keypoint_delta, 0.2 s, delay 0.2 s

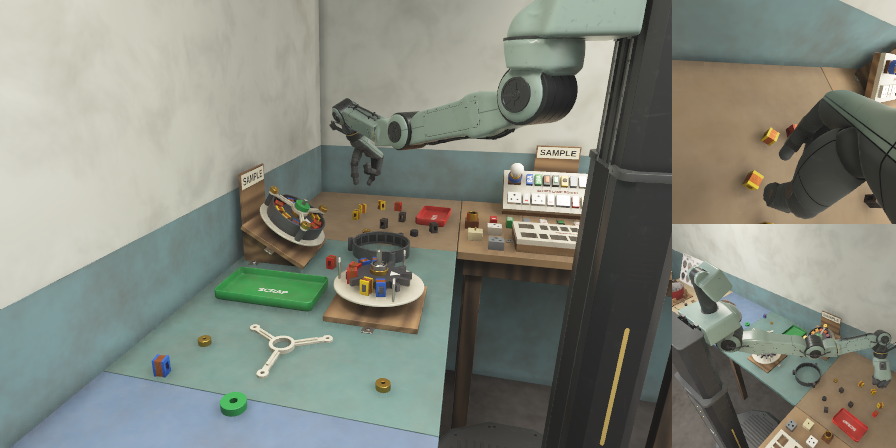R 96 389 1647, -15 99 -7, 89 17 42, 19, tips 19 30 149, 20 83 150, 8 52 89, -14 49 79. Base. Camera 512, 0 32 95, 100 0 0

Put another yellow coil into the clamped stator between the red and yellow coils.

R501523500503501501495500497t500500500i500500500m500501500r500500499
